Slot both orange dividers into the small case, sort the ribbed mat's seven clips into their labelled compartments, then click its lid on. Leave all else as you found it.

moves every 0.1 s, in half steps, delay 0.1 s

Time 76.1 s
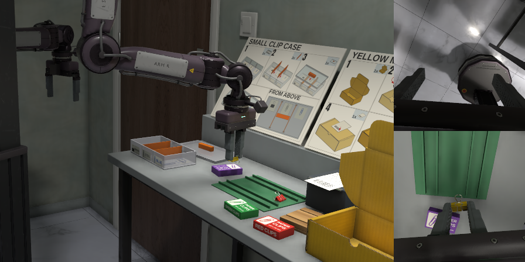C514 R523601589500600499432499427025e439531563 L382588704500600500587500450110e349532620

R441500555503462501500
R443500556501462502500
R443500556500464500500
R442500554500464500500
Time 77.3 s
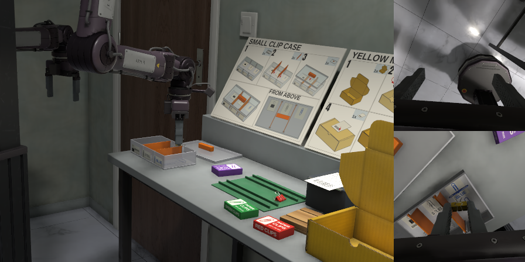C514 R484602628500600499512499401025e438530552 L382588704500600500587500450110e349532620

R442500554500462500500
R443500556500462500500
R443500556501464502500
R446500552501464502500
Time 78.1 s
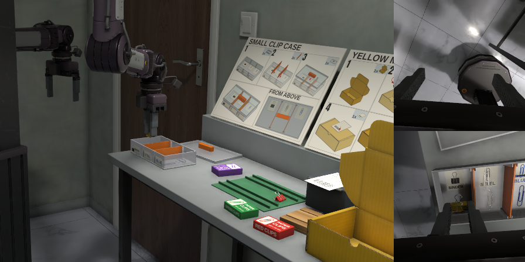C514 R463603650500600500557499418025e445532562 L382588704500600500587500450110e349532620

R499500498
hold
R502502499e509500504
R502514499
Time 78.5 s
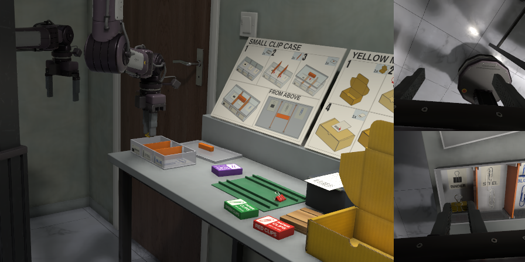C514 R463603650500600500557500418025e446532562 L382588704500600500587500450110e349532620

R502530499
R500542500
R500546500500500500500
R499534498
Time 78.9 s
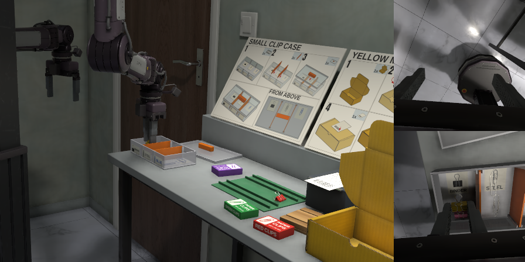C514 R463611650500600500557500418025e446532564 L382588704500600500587500450110e349532620

R501520497500500500510
R501508497500500500505
hold
hold
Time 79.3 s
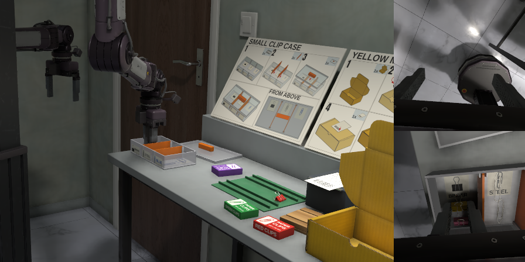C514 R463615650500600499557500418026e446532566 L382588704500600500587500450110e349532620

hold
R499500498
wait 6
R501500497
hold
R501498497
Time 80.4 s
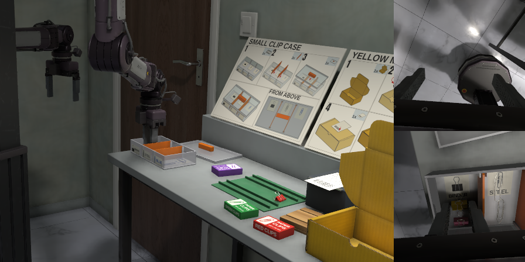C514 R463615650500600499557500418030e446532566 L382588704500600500587500450110e349532620

hold
hold
R501472497
R501444497500500500504
R504428494502502499500
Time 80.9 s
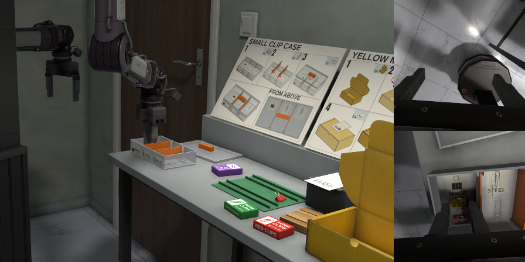C514 R463611650500600500557500418030e446532565 L382588704500600500587500450110e349532620

R510426484500506500500
R530448467500514500500
R548478449500520500500
R562498432500526500500
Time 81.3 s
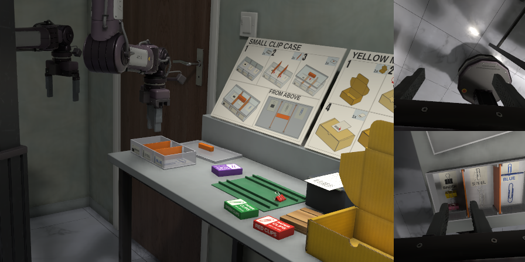C514 R468598645500600500551500414034e445531559 L382588704500600500587500450110e349532620

R569506424500530500500
R571510423500530500500
R569510424500530500500
R569510424497532499500
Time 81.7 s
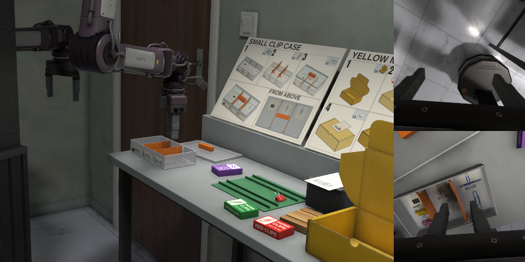C514 R483599629500600500531501405034e439530551 L382588704500600500587500450110e349532620

R572508425497532499500
R572510425500530500500
R571510423499530498500
R569508424499532498500
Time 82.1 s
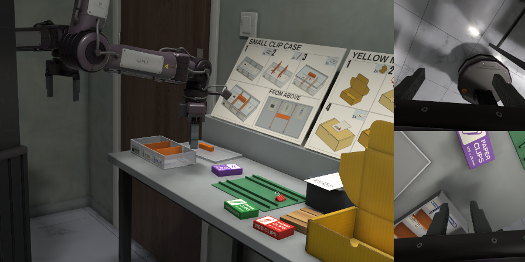C514 R501602610500600500504500400034e433530553 L382588704500600500587500450110e349532620

R569508424499532498500
R569510424500530500500
R571510423500530500500
R572508425499530498500
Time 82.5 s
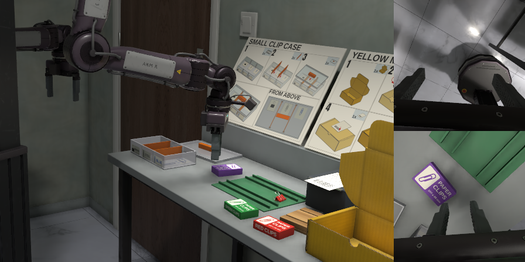C514 R515604595499600500482500402034e434530558 L382588704500600500587500450110e349532620

R572508425499530498500
R571508423499532498500
R569508424499532498500
R569508424499530498500
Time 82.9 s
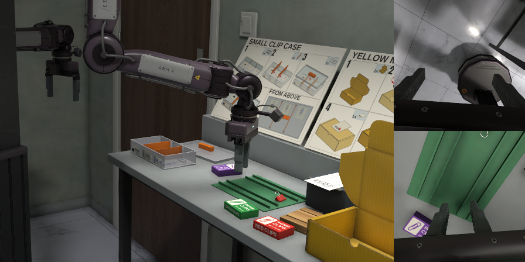C514 R533606576500600500456500410034e445532564 L382588704500600500587500450110e349532620

R569508424500530500500
R567508425500530500500
R564506431499528498500
R547504447499522498500
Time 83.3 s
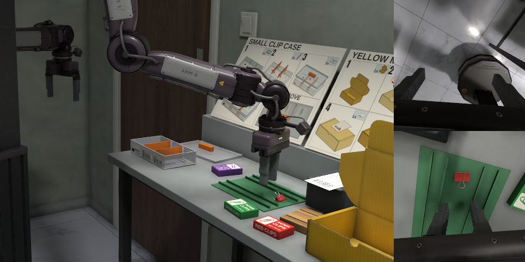C514 R546609562499600500439500421034e457531564 L382588704500600500587500450110e349532620

R529502465499514498500
R512500485499506498500
hold
hold
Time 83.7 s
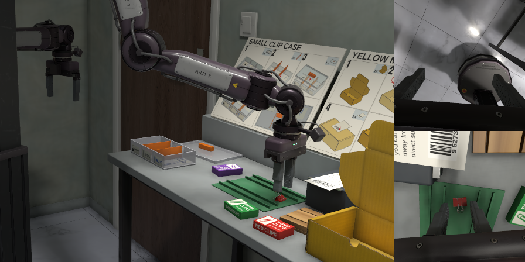C514 R552609555500600500432500426034e466529563 L382588704500600500587500450110e349532620

R497498499500500500500
hold
R497500499
R496512500
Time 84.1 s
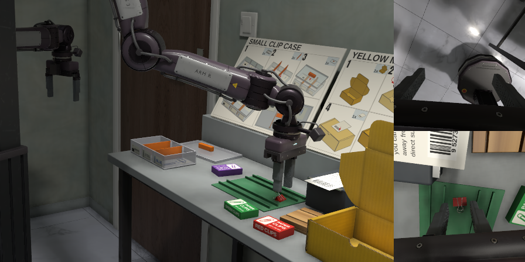C514 R552610555500600500432500426034e466529563 L382588704500600500587500450110e349532620

R494524501
R496524500
R497518499
R497510499
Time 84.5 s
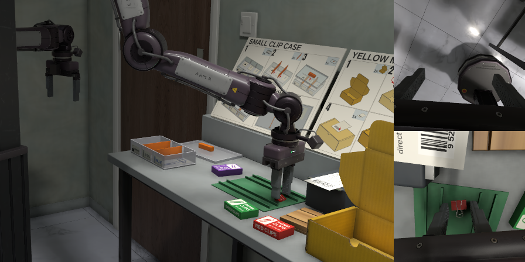C514 R552614556500600500432500426034e467529563 L382588704500600500587500450110e349532620

hold
hold
R498498501500500500480
hold
hold
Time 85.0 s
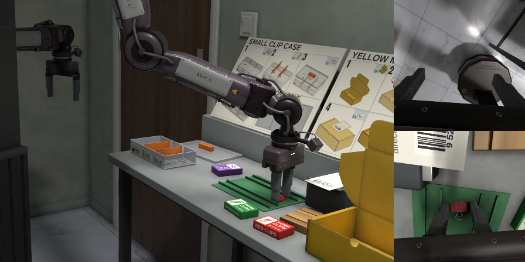C514 R552616556500600500432500426034e467529563 L382588704500600500587500450110e349532620

hold
hold
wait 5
R496496500
hold
